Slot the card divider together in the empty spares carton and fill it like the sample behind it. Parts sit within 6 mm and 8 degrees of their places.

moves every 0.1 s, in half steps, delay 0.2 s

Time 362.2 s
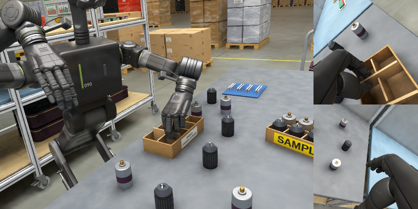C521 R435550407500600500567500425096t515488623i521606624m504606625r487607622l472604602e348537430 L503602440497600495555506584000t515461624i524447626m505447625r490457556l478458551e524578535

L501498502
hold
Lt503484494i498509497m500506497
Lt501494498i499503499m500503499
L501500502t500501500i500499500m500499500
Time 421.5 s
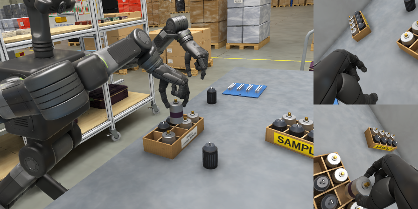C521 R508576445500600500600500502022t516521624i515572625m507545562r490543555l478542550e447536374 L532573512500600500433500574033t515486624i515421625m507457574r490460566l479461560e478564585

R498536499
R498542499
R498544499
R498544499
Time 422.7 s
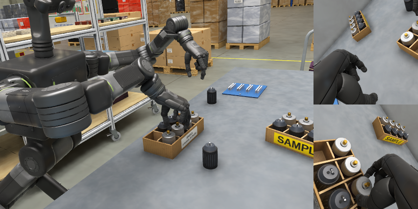C521 R508596445500600500600500502022t514521624i515572625m507545562r490543555l478542550e448545373 L532573512500600500433500574033t515486624i515421625m507457574r490460566l479461560e478564585

R498500499t501510498i501490498 L498498490
R498502499t501500500i500499500 L497498480
Rt500499500i500501500 L496498474
Rt500499500i500502500 L495498472502502500500
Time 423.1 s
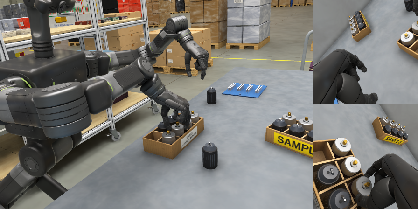C521 R508596445500600500600500502022t515521624i515572625m507545562r490543555l478542550e448545373 L532573512500600500433500574033t515486624i515421625m507457574r490460566l479461560e478564585

Rt499499500i500502500 L495500472
Rt500498500i500503500 L497500470500502500500
R498496500t500495500i500505500m500499504r500498504l500499503 L495500464
R498486499m500498507 L496500460500502500500
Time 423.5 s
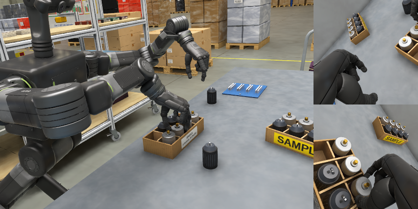C521 R508596445500600500600500502027t515518624i515574626m507545562r490543555l478542550e448545373 L532573505500600500434500575033t515486624i515421625m507457574r490460566l479461560e482564580

R498456499t500498500m500499508r500498507l501498506 L495500454500504498500
R496428491m500500506r500500504l500499503 L494500452500504498500
R488420466500504500500m500500505r500500504l501498503 L494500450500504500500
R479428437500508500500l501499503 L494500448
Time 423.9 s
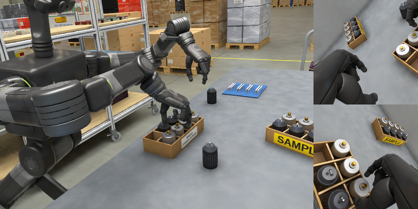C521 R508592445500600500600500502032t515514624i515579625m507543569r490541560l478540554e448543373 L532574498500600500435500576033t515486624i515421625m507457574r490460566l479461560e485565575

R470454413500510500500r500500502 L495500444500502500500
R467478399500510500500r500500502 L496502441500504500500
R468490393500512500500l500500501 L496502439500504498500
R466490393500512500500r500499501 L495500437500504498500e520494456
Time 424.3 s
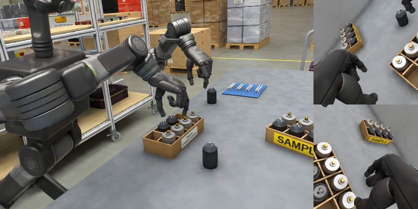C521 R504578433500600500600500497031t515514624i515579625m507543574r490541564l479539558e439537365 L531574487500600500437500578033t515486624i515421625m507457574r490460566l479461560e490565567

R466490395500512500500 L495502435500504500500
R466490393500512500500e417506456 L494502434500504500500
R468492393500510500500 L494502434500504500500
R468490395498510500500 L496502431500506498500
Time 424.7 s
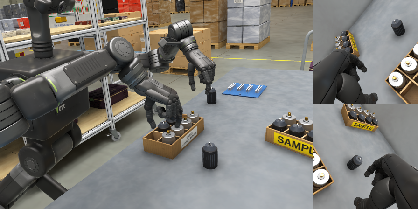C521 R497576410500600500599500488032t515514624i515579625m507543574r490540566l479539559e422540352 L531575473500600500440500580033t515486624i515421625m507457574r490460566l479461560e495565557

R468490395498512500500 L495502427500506498500
R466490395500512500500 L494502425500504500500
R466490395500512500500 L494504423500504500500
R469490396500512500500 L495504421500506498500
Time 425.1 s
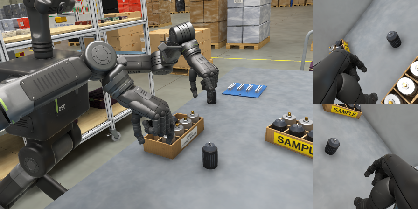C521 R491575386500600500598500480032t515514624i515579625m507543574r490540566l479539559e404543344 L530576457500600501443500582033t515486624i515421625m507457574r490460566l479461560e498564544

R471490404500512500500 L495504419498506499500
R475492422498508500500 L494504417498506500500
R485494456498504500500 L494504417500506500500e494484425
R495496487 L496504417500506498500
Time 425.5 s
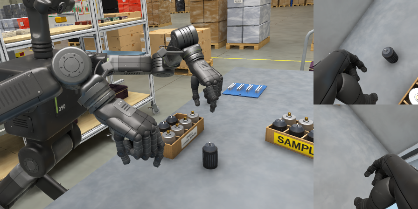C521 R484573361500600501596500471032t515514624i515579625m507543574r490540566l479539559e388548341 L529578437500600501446499584033t515486624i515421625m507457574r490460566l479461560e500563524

L495510421
L495520429498504499500
L496532451498506499500
R499496504 L499542478500506500500
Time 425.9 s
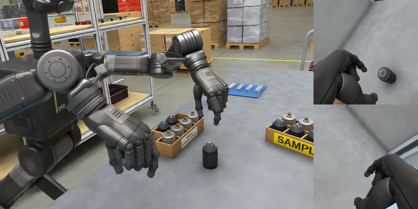C521 R482573357500600500595500470032t515514624i515579625m507543574r490540566l479539559e387548341 L529580421500600501449499586033t515486624i515421625m507457574r490460566l479461560e498560512

L499528494
L498510500
hold
hold
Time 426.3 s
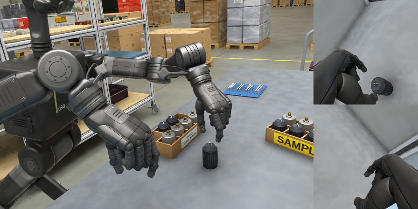C521 R483573357500600500595500470032t515514624i515579625m507543574r490540566l479539559e387547341 L529587413500600501453499588033t515486624i515421625m507457574r490460566l479461560e496563506

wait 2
R499498504 L499496504
hold
L501496504
hold
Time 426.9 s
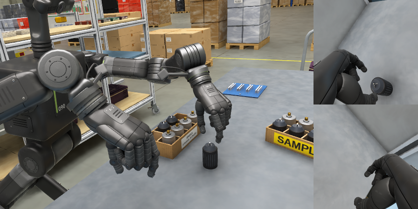C521 R483573357500600500595500470032t515514624i515579625m507543574r490540566l479539559e387547341 L529587413500600501453499588033t515486624i515421625m507457574r490460566l479461560e496564506

L499498502
hold
L499506502
L499522502
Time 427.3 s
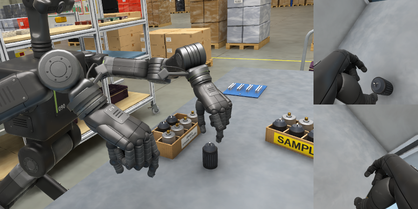C521 R483573357500600500595500470032t515514624i515579625m507543574r490540566l479539559e387547341 L529587413500600501453499588033t515486624i515421625m507457574r490460566l479461560e496564506

L497534505
L497540505
L499534502
L499528502
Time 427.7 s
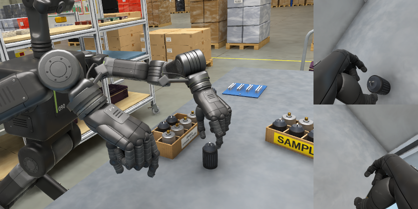C521 R483573357500600500595500470032t515514624i515579625m507543574r490540566l479539559e387547341 L528593413500600501453499588033t515486624i515421625m507457574r490460566l479461560e496566507

L499516502
hold
hold
hold
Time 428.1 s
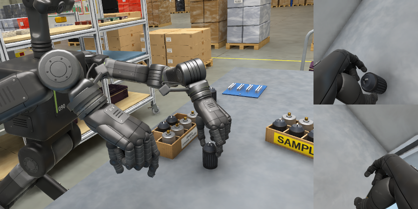C521 R483573357500600500595500470032t515514624i515579625m507543574r490540566l479539559e387547341 L528598413500600501453499588033t515486624i515421625m507457574r490460566l479461560e496570507

Lt500494500i500505500
Lt500489500i500511500
Lt500495500i500504500
Lt501490498i501509499m500500497r500500498l500499498
Lt501483496i502515496r500500497l501500497
Lt501482496i502517496m500500497l501499497
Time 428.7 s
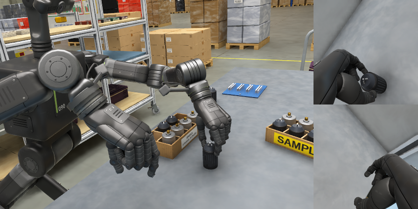C521 R483573357500600500595500470032t515514624i515579625m507543574r490540566l479539559e387547341 L528598413500600501453499588024t515481625i515426625m507457574r490460566l479461560e496570507

L499482502t501480495i502520495m500500497r500500497l501499497
L499452502m500500497r500500497e503470497
L497420503498500499500m500500497l500500498e504452493
L495400505m500500497r500500497l500500498e503444487
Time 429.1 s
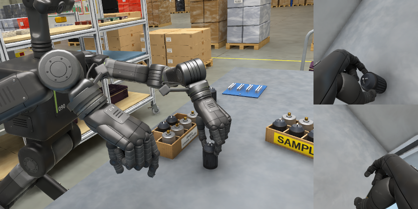C521 R483573357500600500595500470032t515514624i515579625m507543574r490540566l479539559e387548341 L529598413500600501453499588022t515479624i515428625m507456570r490460562l479460556e496570507

L479402515500502500500e504452499
L455426534500506500500m500500497r499499497l500499498e508472525
L434452551500508500500e511494547
L420480561500508500500e512512557
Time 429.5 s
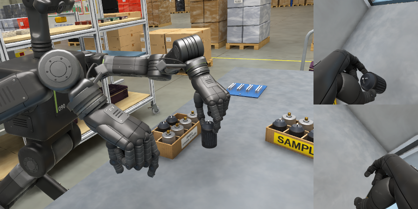C521 R482573357500600500595500470032t515514624i515579625m507543574r490540566l479539559e387548341 L527580414501600500453500588022t515478624i515428625m507456566r491460559l479460553e497560507

R499498504 L415500564500510502500m500499498r500499499l500499499e510520557
L415506564500510502500
L415506564500510502500
L418506559500508502500r500499499l500500499
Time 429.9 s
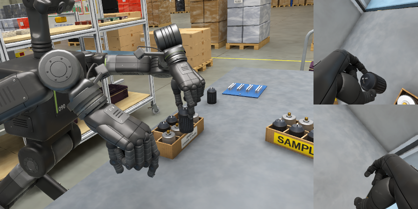C521 R483573358500600500595500470032t515514624i515579625m507543574r490540566l479539559e387548341 L509574428501600500460500591022t515478624i515428625m507456563r490459557l478458552e500562522

L428504552500508502500
L439504546500508502500
L460502530
L481500515
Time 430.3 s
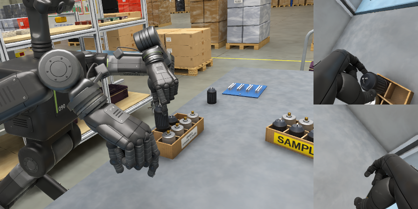C521 R483573358500600500595500470032t515514624i515579625m507543574r490540566l479539559e387548341 L494576438501600500465501594022t515478624i515428625m507455563r490458556l478458551e500565529

hold
hold
hold
L499508504
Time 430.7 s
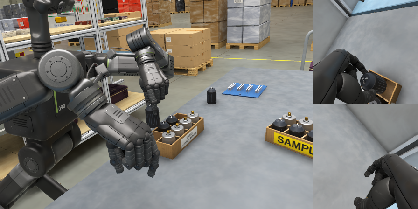C521 R483573357500600500595500470032t515514624i515579625m507543574r490540566l479539559e387548341 L489577442500600500466500594022t515478624i515428625m507455563r490458556l478458551e499566532

L499520504t500481496r500499500
L499532504
L499536502
L499542502
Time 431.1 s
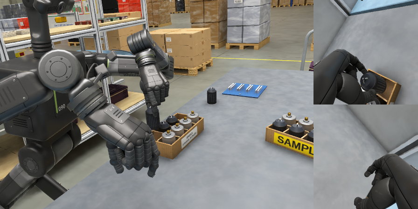C521 R483573357500600500595500470032t515514624i515579625m507543574r490540566l479539559e387548341 L489579442500600500466500594022t515479624i515428625m507455563r490457556l478458551e499568532

L499544502
L499546502
L499540502
L499530502
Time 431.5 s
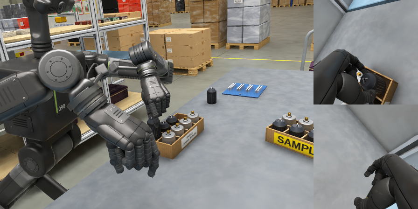C521 R483573357500600500595500470032t515514624i515579625m507543574r490540566l479539559e387548341 L489589442500600500466500594022t515479624i515428625m507455563r490457556l478458551e498574534

L499522502
L499510502
hold
hold
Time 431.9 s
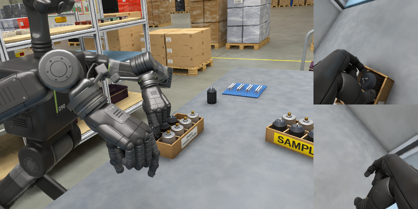C521 R483573357500600500595500470032t515514624i515579625m507543574r490540566l479539559e387548341 L489597442500600500466500594022t514479624i515428625m507455563r490457556l478458551e496579536

hold
L499498502t500490498i501510498
L499500502t501500500i500501500
Lt500501500i500499500
Lt500502500i500499500
Lt500503500i500499500
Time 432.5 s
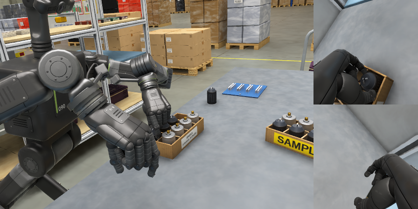C521 R483573357500600500595500470032t515514624i515579625m507543574r490540566l479539559e387548341 L489597442500600500466500594024t515480624i514426625m507455563r490457556l478458551e496579536

Lt500503500i500498500
L499496502t500507500i500494500m500501504r500502503l500501503
L499488502i501495500m500502507r500503504
L501458504t501504500i501498500m500502507r500502506l501502506
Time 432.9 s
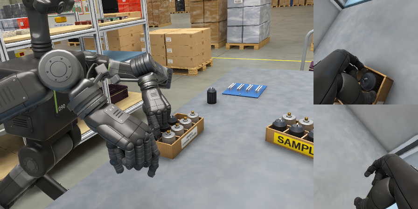C521 R483573357500600500595500470032t515514624i515579625m507543574r490540566l479539559e387548341 L489597442500600500466500594029t514483624i514423625m507456564r490457557l478458551e496579536

L503430505t501500500m500500506l501501503
L521418520500498498500m499499504l500500503e512448505
L542424537t500499500m499499503r500500502l500500502
L565454556500498500500r500500502
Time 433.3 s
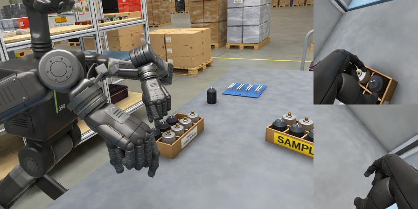C521 R483573357500600500595500470032t515514624i515579625m507543574r490540566l479539559e387548341 L490587443500600500466500594033t515487624i515421625m507457572r490460562l478460556e498574535

L580482567500496502500m500500501r500500502
L587496571r500500502l500500501
L585498570500496500500
L582498573500496498500
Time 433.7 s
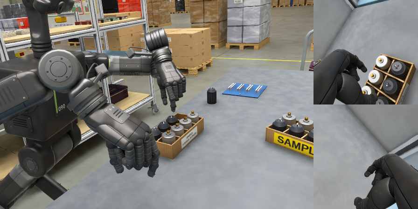C521 R483573358500600500595500470032t515514624i515579625m507543574r490540566l479539559e387548341 L505579455500600500464500593033t515486624i515421625m506457574r490460565l478460558e498568544

L576498576500496498500
L571498581500496500500l501501501
L568498586500496500500
L563498592500496500500
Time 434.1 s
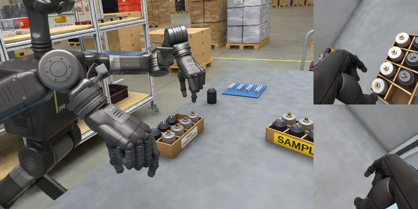C521 R483573357500600500595500470032t515514624i515579625m507543574r490540566l479539559e387548341 L522579471500600500461500592033t515486624i515421625m506457574r490460566l478460559e494569557

L556500595500496500500e475492551
L549498599500496500500
L543498601502496500500
L540500604502496500500
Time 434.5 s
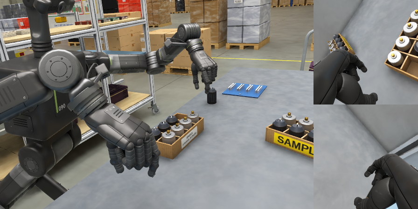C521 R483573358500600500595500470032t515514624i515579625m507543574r490540566l479539559e387547341 L537579493500600499458501591033t515486624i515421625m506457574r490460566l479461560e488568570

L538498604500496500500
L537498602500496500500
L535498603
L534504599500496500500
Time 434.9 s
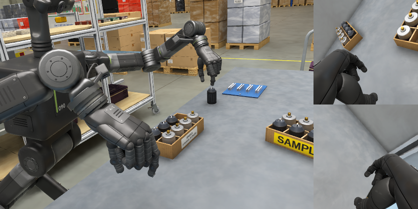C521 R483573358500600500595500470032t515514624i515579625m507543574r490540566l479539559e387547341 L544579513500600500456500590033t515486624i515421625m506457574r490460566l479461560e484567577

L531512587
L520530559502496500500
L510542531
L503530512
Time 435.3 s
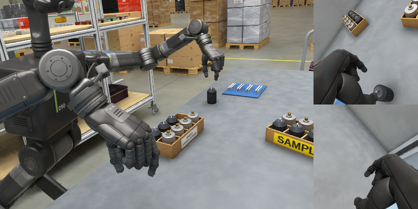C521 R483573358500600500595500470032t515514624i515579625m507543574r490540566l479539559e387547341 L552583534500600499454500589033t515486624i515421625m506457574r490460566l479461560e479567583

L499508502
hold
hold
hold
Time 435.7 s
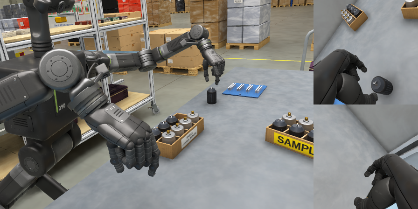C521 R483573358500600500595500470032t515514624i515579625m507543574r490540566l479539559e387547341 L553587535500600500453500588033t515486624i515421625m506457574r490460566l479461560e478568584

hold
L498498499
L497498497
hold
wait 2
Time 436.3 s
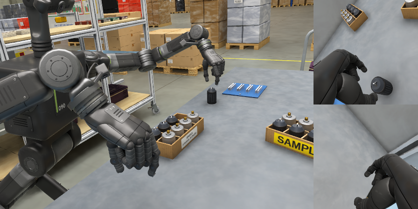C521 R483573358500600500595500470032t515514624i515579625m507543574r490540566l479539559e387547341 L552587535500600500453500588033t515486624i515421625m506457574r490460566l479461560e478568584

L498514500e494500508
L498530500
L498538500
L498538499
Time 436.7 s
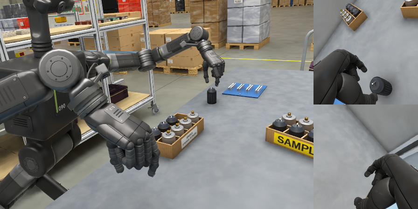C521 R483573358500600500595500470032t515514624i515579625m507543574r490540566l479539559e387548341 L552589535500600500453500588033t515486624i515421625m506457574r490460566l479461560e478568584

L498532499
L498522500
L498510500
hold
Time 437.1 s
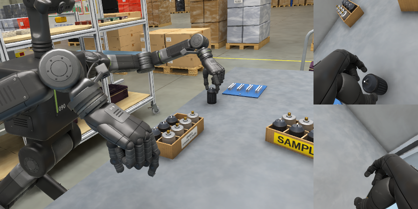C521 R483573358500600500595500470032t515514624i515579625m507543574r490540566l479539559e387548341 L552597535500600500453500588033t515486624i515421625m506457574r490460566l479461560e476571585

hold
L498498500t500497500i500503500
Lt500492500i500508500
Lt500499500i500502500
Lt500494499i500505499m500500499r500500499l500500499
Lt501486498i501512498m500500497r500500497l500500498
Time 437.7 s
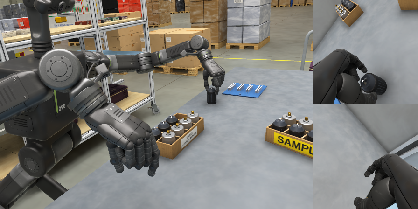C521 R483573358500600500595500470032t515514624i515579625m507543574r490540566l479539559e387548341 L552598535500600500453500588026t515482624i515426625m506457574r490460566l479461560e476572585

Lt501479496i502519496l501500497
L498492500i502518496m500500497r500500497
L498468500t501480495i502519495m500500497r500500497l501499497
L498436499m500500497r500500497
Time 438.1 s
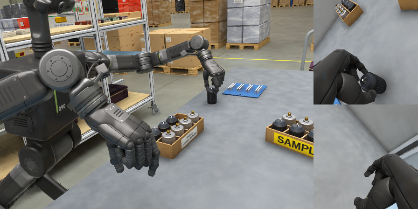C521 R483573358500600500595500470032t515514624i515579625m507543574r490540566l479539559e387548341 L552598535500600500453500588022t515479624i515428625m506457571r490460563l479461558e476572586

L495408497m500500497r500500497l500500498
L490398492m500500497r500500497l500500498
L476410469
L459438442500504500500m500500497r499499498l500499498
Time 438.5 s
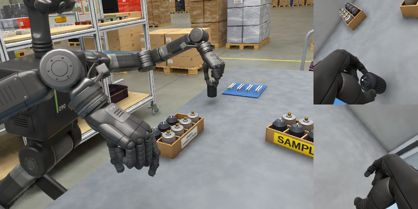C521 R483573358500600500595500470032t515514624i515579625m507543574r490540566l479539559e387548341 L552584534500600500453500588022t515479624i515428625m506457567r491460560l479461554e479566583

L447468424500506500500e505494495
L441490418500506500500e501502498
L438500414500506500500m500499499r500499499l500499499e504508493
L438502414498506500500e509510486
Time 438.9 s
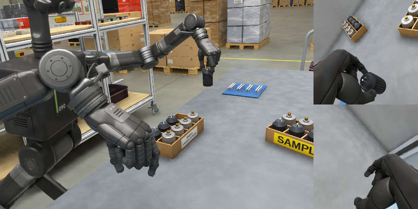C521 R483573358500600500595500470032t515514624i515579625m507543574r490540566l479539559e387548341 L543574521500600500456500590022t515479624i515428625m506457564r490459557l479460552e481565582

L437502412498506500500e514508480
L438502414500508500500m500499499r500499499
L440502416500508500500
L440500416498506500500
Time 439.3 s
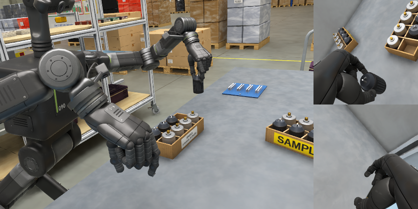C521 R483573358500600500595500470032t515514624i515579625m507543574r490540566l479539559e387547341 L532575505500600500459500591022t515479624i515428625m506456563r490458557l478459551e482566579

L441500420498506500500
L445500425500506500500
L453500435500504500500
L463500449498504500500
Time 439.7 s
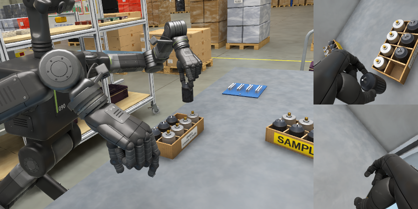C521 R483573358500600500595500470032t515514624i515579625m507543574r490540566l479539559e387548341 L519576486500600500464500593023t515479624i515428625m506455562r490458556l478459551e488568571

L479500474
L492498494
L499496502500500500500
hold
